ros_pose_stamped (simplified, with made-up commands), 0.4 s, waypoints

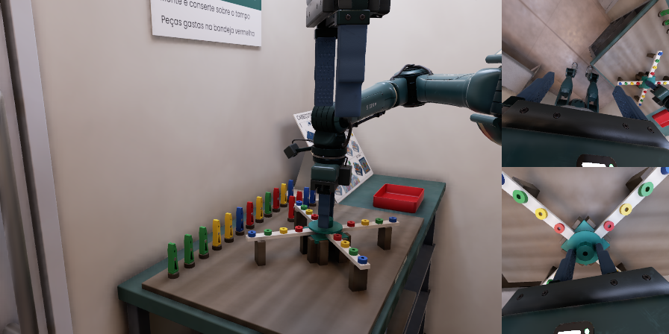R 350 -342 95, 1 -1 -100, -35 -94 0, 39. L 416 34 362, 0 0 -100, 0 -100 0, 110. Base. Camera 492 433 387, 2 -97 -23, -100 -1 -1
right_pose: {position: {x: 0.3505, y: -0.3420, z: 0.0949}, orientation: {x: 0.984, y: -0.178, z: 0.005, w: 0.003}}
right_gripper: {position: 0.0390}
left_pose: {position: {x: 0.4156, y: 0.0340, z: 0.3620}, orientation: {x: 1.000, y: 0.001, z: 0.001, w: 0.000}}
left_gripper: {position: 0.1100}
base: {forward: 0.0000, left: 0.0000, turn_left: 0.000}

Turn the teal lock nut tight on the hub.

right_pose: {position: {x: 0.3508, y: -0.3420, z: 0.0954}, orientation: {x: 0.963, y: 0.269, z: 0.003, w: 0.002}}
left_pose: {position: {x: 0.4156, y: 0.0340, z: 0.3619}, orientation: {x: 1.000, y: 0.001, z: 0.001, w: 0.000}}
